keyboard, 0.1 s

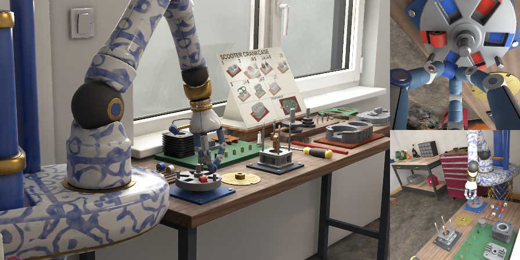R 53 485 1736, 20 98 -4, 20 0 98, 12, tips 0 -24 147, 7 5 147, -7 5 147. Base. Camera 567, 0 22 98, 100 -1 0

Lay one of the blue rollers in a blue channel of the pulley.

> x12
